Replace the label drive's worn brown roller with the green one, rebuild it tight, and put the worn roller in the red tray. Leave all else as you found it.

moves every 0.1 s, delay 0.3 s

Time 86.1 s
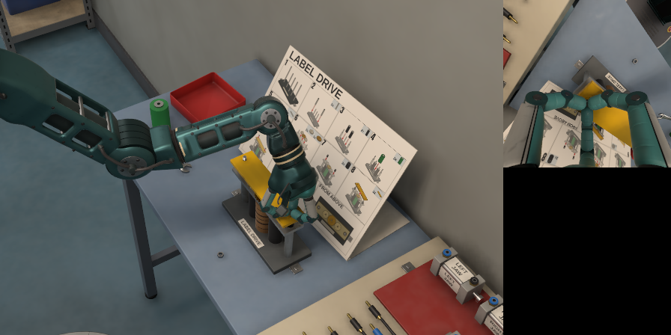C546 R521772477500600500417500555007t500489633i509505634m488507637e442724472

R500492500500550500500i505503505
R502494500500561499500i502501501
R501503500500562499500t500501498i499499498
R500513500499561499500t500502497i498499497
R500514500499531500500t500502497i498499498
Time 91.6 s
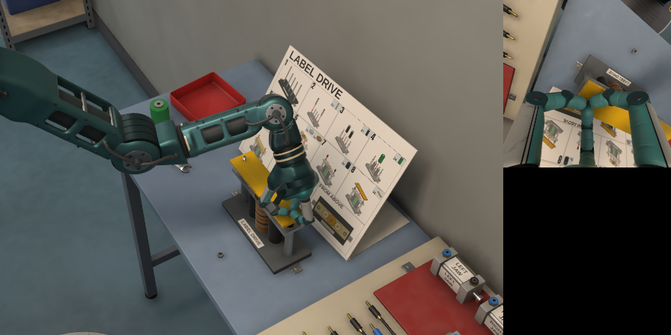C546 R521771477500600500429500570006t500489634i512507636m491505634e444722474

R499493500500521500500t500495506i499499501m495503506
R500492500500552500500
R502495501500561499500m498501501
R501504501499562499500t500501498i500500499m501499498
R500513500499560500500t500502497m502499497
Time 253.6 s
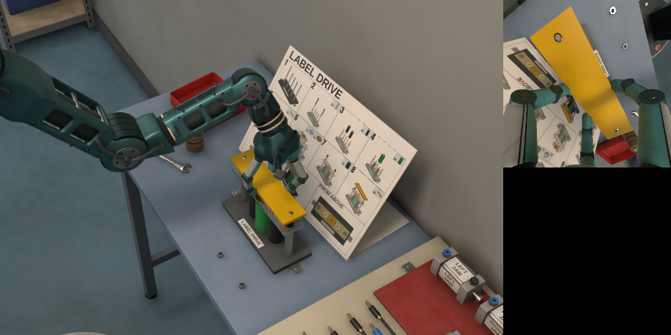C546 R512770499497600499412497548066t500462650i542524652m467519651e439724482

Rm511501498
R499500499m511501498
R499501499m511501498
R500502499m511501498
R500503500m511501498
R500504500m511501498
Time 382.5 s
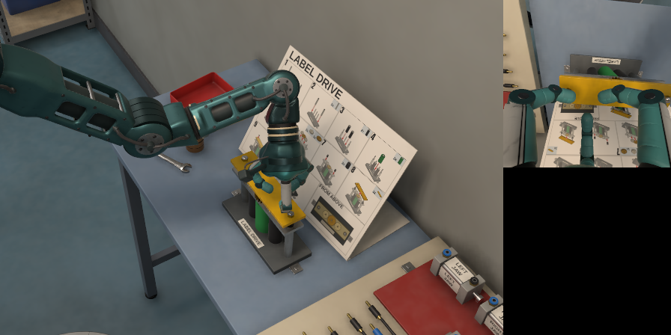C546 R513764489500600500486500599048t500468640i528516640m472516640e448716485

R471499545501483501500t500498502
R471500545501483501500t500501500
R470501546500483501500t500501499
R470502546500484500500t500501499
R470504546501484500500t500499500
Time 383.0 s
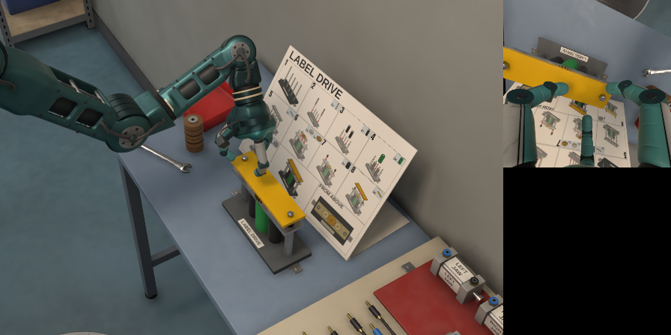C546 R497763513500600500458500591066t500458649i536521649m464521649e436721494

R471506546501483500500
R471508545500483500500
R471510545500484500500
R471514545501485501500
R472518543501486501500
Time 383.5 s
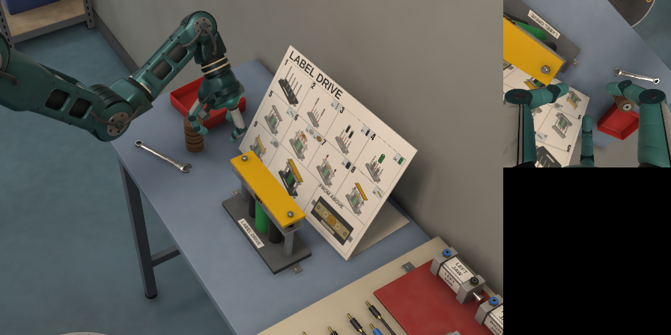C546 R482765538501600500432501574066t500459649i536521649m464521649e427722503

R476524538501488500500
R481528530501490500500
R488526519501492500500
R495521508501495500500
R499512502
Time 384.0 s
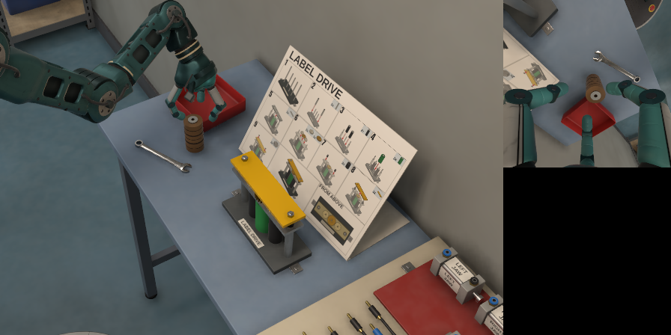C546 R468775559500600500416500554066t500459649i536521649m464521649e420718512

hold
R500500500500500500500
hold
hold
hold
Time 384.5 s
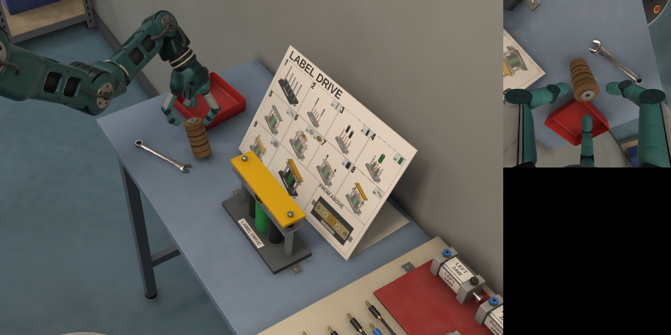C546 R465782563500600500413500549066t500459649i536521649m464521649e420718513

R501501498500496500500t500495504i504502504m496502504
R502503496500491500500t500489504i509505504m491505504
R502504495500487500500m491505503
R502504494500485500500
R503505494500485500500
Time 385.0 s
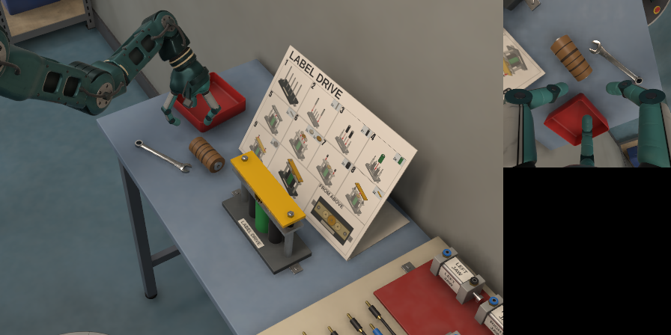C546 R466782563500600500411500545071t500456651i538522651m462522651e419719512

R503505494500485500500i501501500
R503505494500484499500
R503505494501484499500
R503506494501485500500
R503505494500485500500
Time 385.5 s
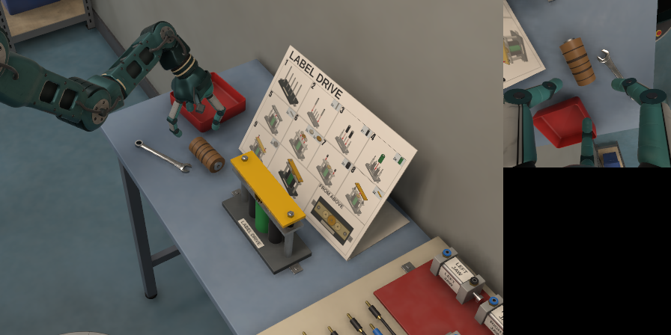C546 R467785560500600500402500520087t500448653i545526653m455526652e417725505

R502505494500484500500
R502505494500484500500
R503505494500485500500
R503505495501485500500
R503506494501484500500
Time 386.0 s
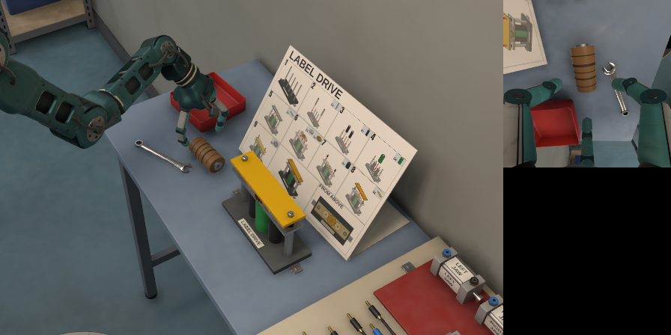C546 R468788557500600500400500491087t500448653i545526653m455526652e416729498

R503505494500484500500
R502505494500485500500
R502505494500485500500
R503505494500485500500
R503505495500485500500
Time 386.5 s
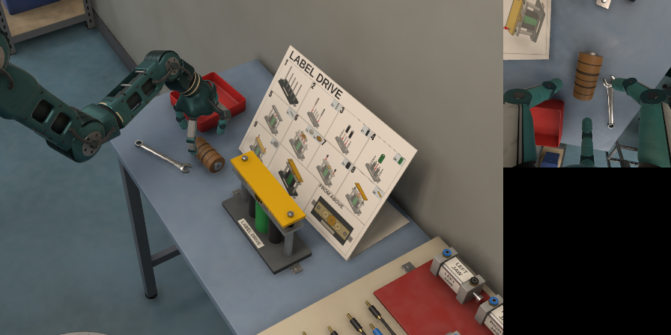C546 R470790554500600500407500463087t500448653i545526653m455526652e415731493

R503504495501487500500
R502503496501491500500
R501502498500495500500
hold
hold
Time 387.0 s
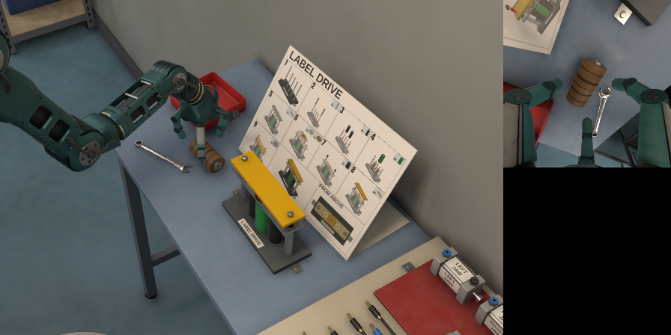C546 R471793551500600500419500441087t500448653i545526653m455526652e415733489

hold
hold
R500507498
R500515496500501500500
R500521496
R501521498500501500500
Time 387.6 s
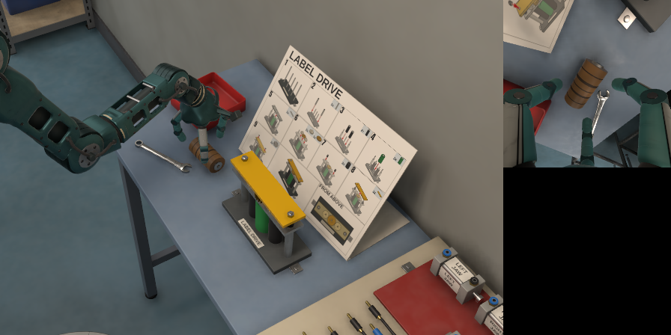C546 R471793551500600500421500439087t500448653i545526653m455526652e415733489

R501518500
R500514500
R500508500
hold
hold
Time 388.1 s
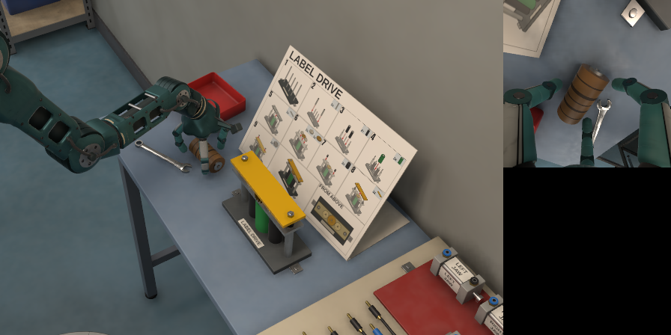C546 R472803549500600500420500440087t500448653i545526653m455526652e416732489

hold
Rt500506500i495497500m505497500
Rt500511495i490494495m510494496
Rt500512493i490494493m510494494
Rt500511489i490494489m510494490
Rt500505494i495497493m505497493
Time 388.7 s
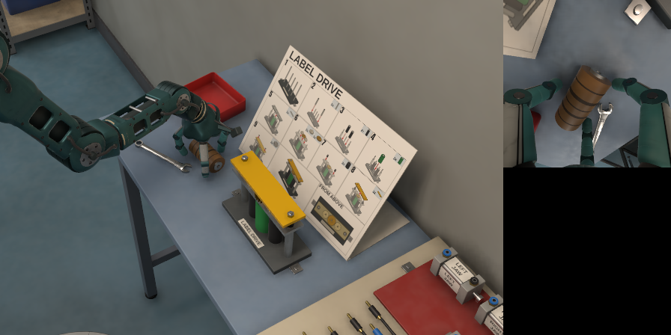C546 R472804549500600500420500440083t500451653i543525653m457525652e416732490

Rt500501500i495497493m505497493
Ri497498499m503498498
Rt500507500i492496499m507496499
Rt500515496i487493497m512493498
Rt500518494i483490494m516491495
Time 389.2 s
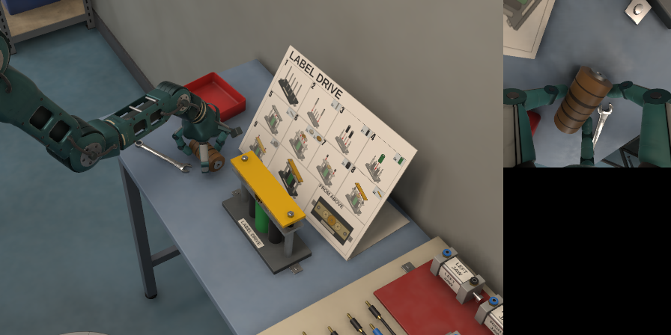C546 R472805549500600500420500440061t500458645i532519641m468519642e416732490

R500494500
R500486500t500518493i486492493m514492493
R500478500t500518492i488493493
R499473500i488493493
R499473500
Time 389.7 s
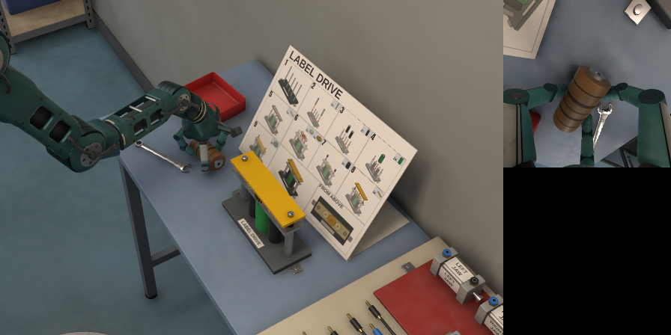C546 R472803549500600500420500440053t500459646i527516642m472516642e416733489

R500476500
R500482500
hold
hold
hold
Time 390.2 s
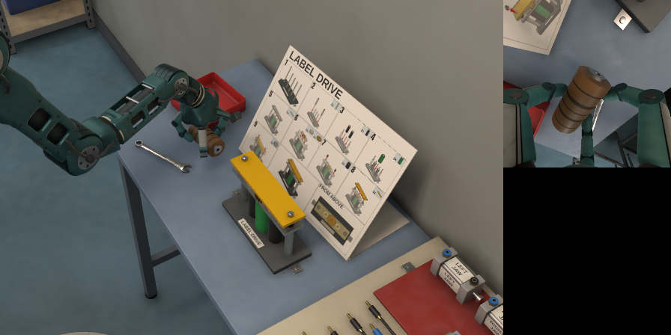C546 R471791549500600500420500440051t500459645i526515640m474515641e415733488

hold
hold
R500492509
R499485520
R499479530
R499476535
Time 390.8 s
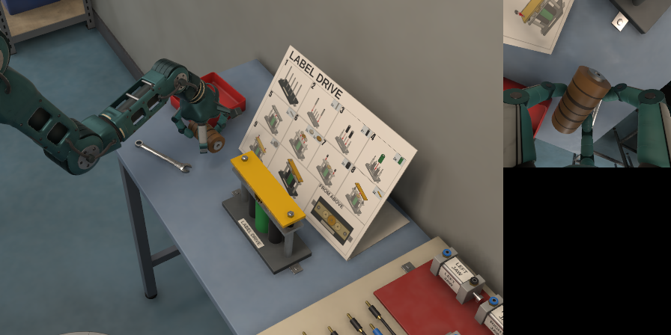C546 R471789550500600500420500440051t500459645i526515640m474515641e415733489

R498473539
R498473539500499500500
R498473538
R499473538
R498473538
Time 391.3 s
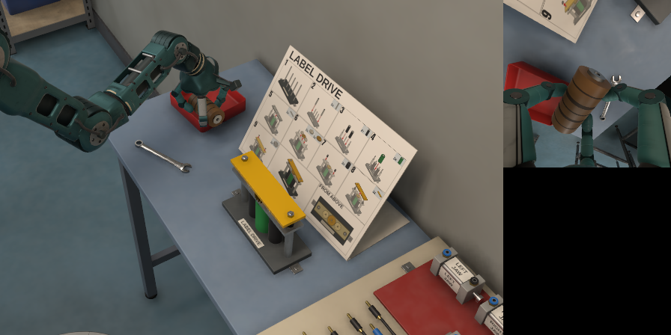C546 R471778567500600500420500440051t500459645i526515640m474515641e420724503

R498473538t500518494i490494495m510494495
R498473537501499500500
R498474535
R499479529
R500484521
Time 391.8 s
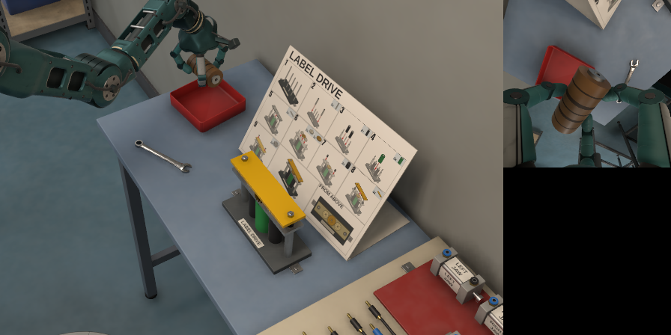C546 R470764587500600499421499439051t500459645i526515640m474515641e424709520

R500491511
hold
hold
hold
hold
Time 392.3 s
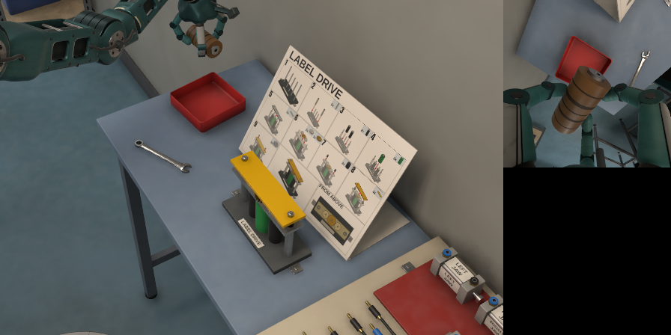C546 R469756598500600500421500438051t500459645i526515640m474515640e426698528

hold
R500502500e500503500
R500508500e500508500
R500514500e500515501
R500519500e500520500
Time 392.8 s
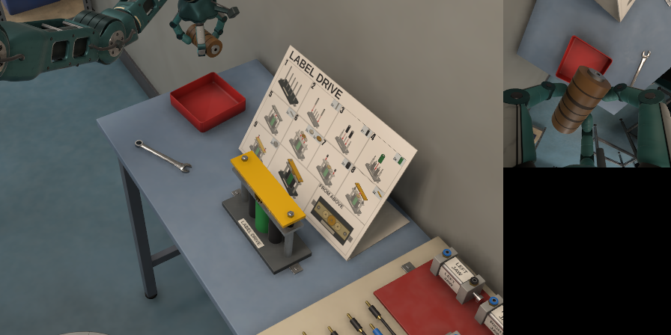C546 R469757598500600500421500438051t500459645i526515640m474515640e426698528

R500524500e500522500
R500527500e500521500
R500524500e500521500
R500521500e500522500
R500519500e499523500
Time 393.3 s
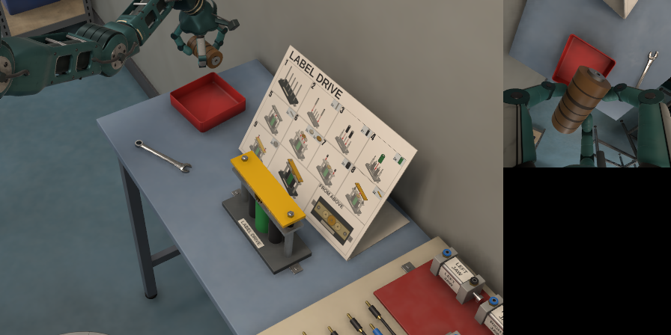C546 R469768598500600500421500438051t500459645i526515640m474515640e426708528

R500520499e499523500
R500521499e500522500
R500520500e500521500
R500521500e500521501
R500521500e500521500
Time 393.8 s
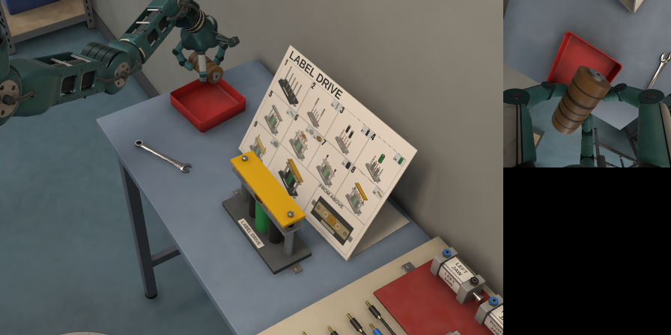C546 R469780598500600500421500438051t500459645i526515640m474515640e426720528

R500520500e499521500
R500519500e499522500
R500520500e499522500
R499521500e499522500
R500520500e500522500
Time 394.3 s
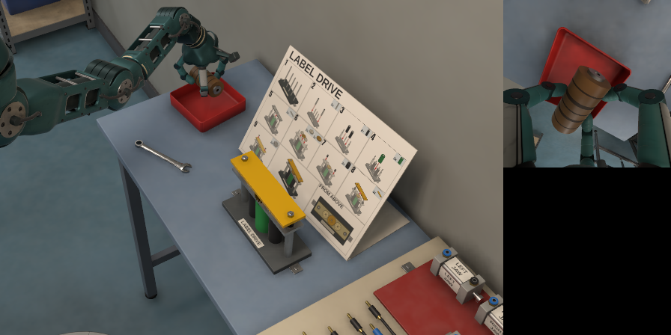C546 R470791598500600500421500438051t500459645i526515640m474515640e426731528

R500517500e500523500
R500511499e500519500
R500505499e500510500
hold
hold
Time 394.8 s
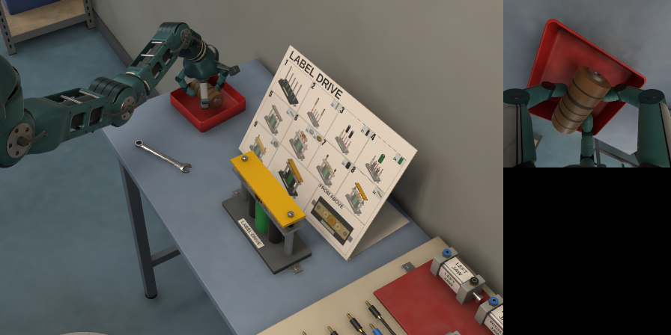C546 R469800598500600500421500438051t500459645i526515640m474515640e426742528

hold
R500502500
R500504500
R500505500
R500505500
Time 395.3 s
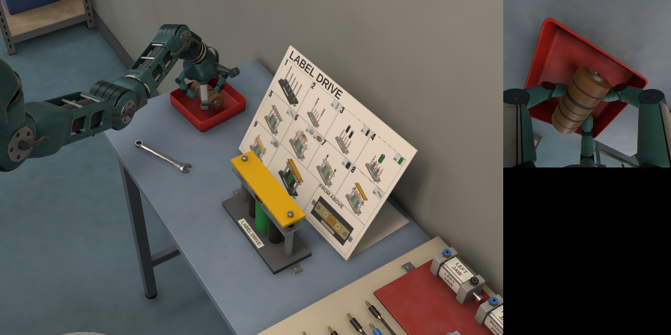C546 R470801598500600500421500438051t500459645i526515640m474515640e426743528

R500505500
R500505500
R499505500
R500504500
R500502500
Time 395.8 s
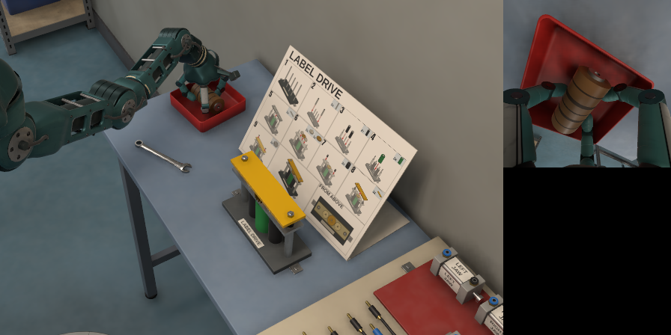C546 R470804598500600500421500438051t500459645i526515640m474515640e426742528

hold
R500501499
hold
hold
Rt500517494i490494496m509495497
Rt500514496i492496497m507496498
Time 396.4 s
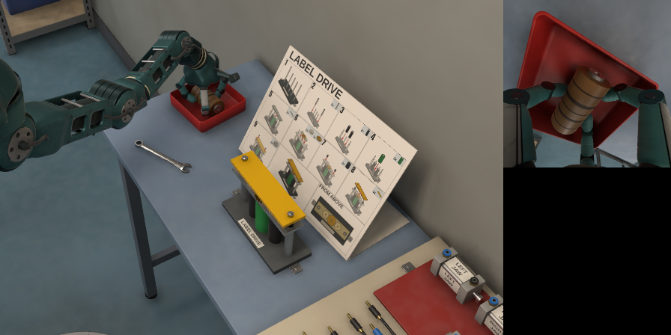C546 R469805598500600500421500438051t500459645i526515640m475515640e426742528

Rt500505499i497498499m503498499
Rt500500501i500500501m500500501
Rt500500501i501500502m499501502
R500501500t500499502i501501503m498501503
Rt500498503i502501504m498501504
Rt500496505i504502508m496502508
Rt500493506i510506509m490505509
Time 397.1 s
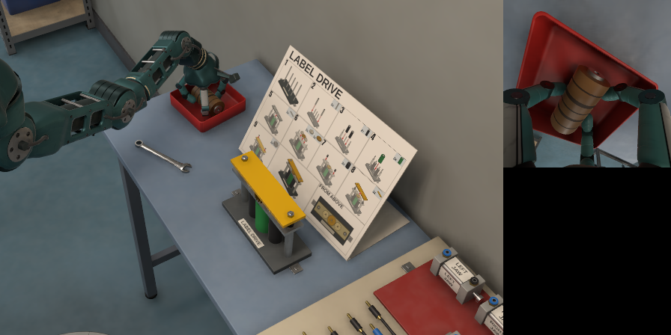C546 R469805598500600500421500438054t500456647i527516642m474515641e426742528

Rt500496504i511506507m489507507
Rt500499501i509505503m491505503
Rt500501499m494503501
Rt500502499
Ri502501500
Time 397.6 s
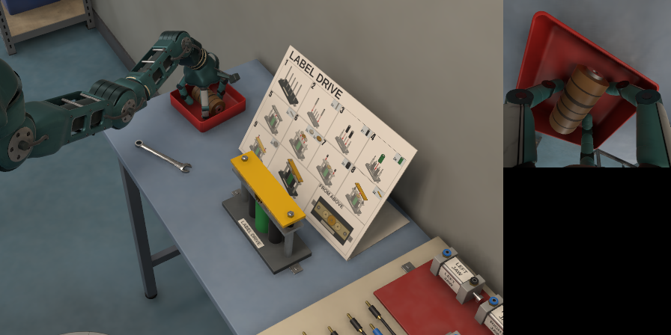C546 R469805598500600500421500438075t500450654i538522652m463521652e426742528

R500500500
R501499501i502501500
hold
R501498501
R501490500
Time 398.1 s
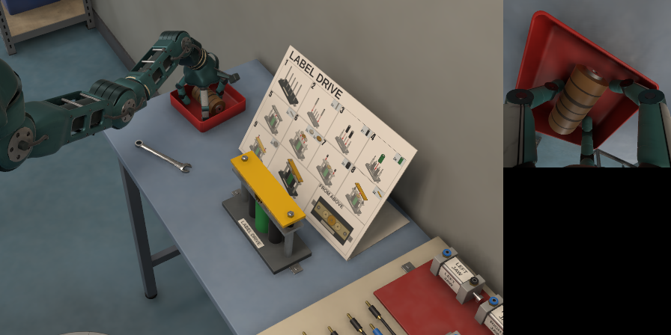C546 R469805598500600500421500438079t500452653i541524652m459524652e426742529

R501479500
R500468499
R498461498
R496458496500502500500
R494459492499503500500
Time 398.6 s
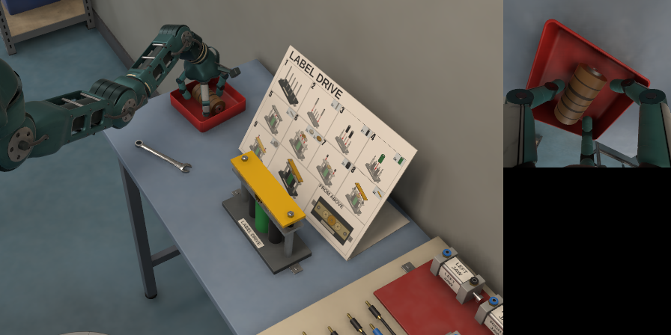C546 R470797599500600500421500438080t500452653i542524652m459524652e426742528

R490462486499505500500
R486465481499506500500
R482470476499507501500
R479474472499509501500
R478479470499510501500
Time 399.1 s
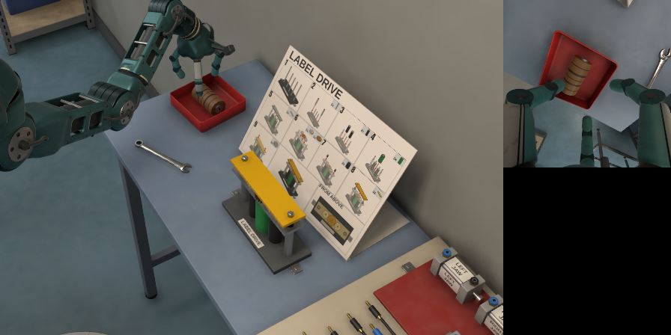C546 R466777593501600501417501444080t500452653i542524652m459524652e424744528

R478482470499510500500
R481485474499508500500
R484489480499506501500
R491495488499504501500
hold
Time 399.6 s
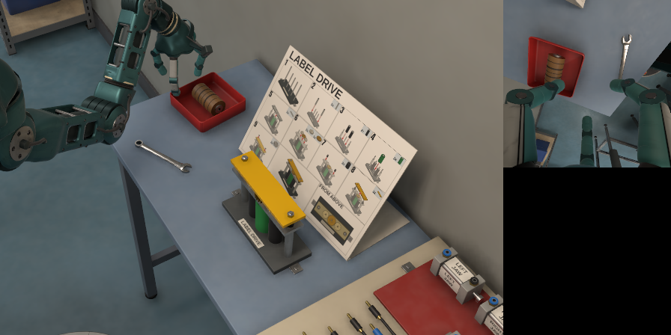C546 R455765578501600501409501458080t500452653i542524652m459524652e419752525

hold
R500500500499500500500
hold
hold
hold
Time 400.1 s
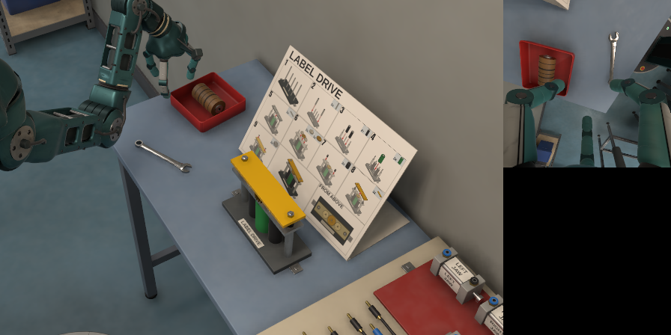C546 R453764575500600500408500461080t500452653i542524652m459524652e418752524

hold
hold
hold
hold
hold
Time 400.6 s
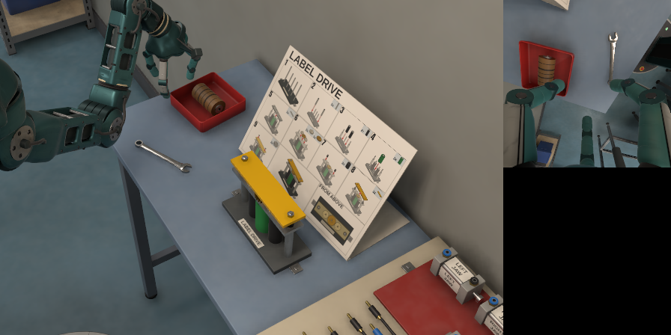C546 R453764575500600500408500461080t500452653i542524652m459524652e418752524

hold
hold
hold
